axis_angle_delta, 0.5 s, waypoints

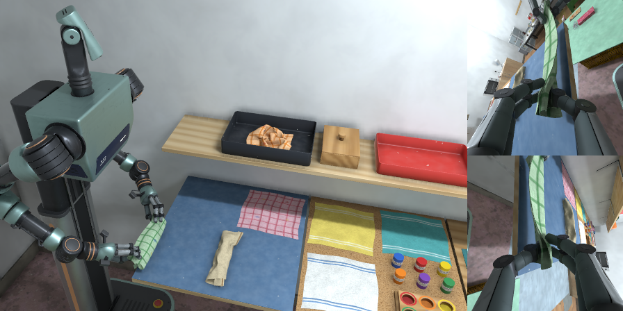R 204 -103 842, 71 52 -48, 56 0 83, 0, tips 0 -7 143, 12 8 145, -12 10 145. L 203 85 841, 58 -71 -41, -57 1 -82, 0, tips 0 5 143, 12 -8 145, -12 -9 144. Base. Camera 754 -1015 1975, -18 80 -56, 97 23 2

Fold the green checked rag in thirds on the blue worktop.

right position: 2.1 0.0 3.2; rotation: 0.00 1.00 0.00 13.3; thumb: 0.0 0.2 -0.1; index: 0.0 -0.2 -0.1; middle: 0.0 -0.2 -0.1
left position: 2.0 0.1 3.2; rotation: -0.01 1.00 -0.01 13.3; gripper: 0.0; thumb: 0.0 -0.9 -0.4; index: 0.0 0.9 -0.4; middle: 0.0 0.6 -0.3
base: 0.0 0.0 0.0
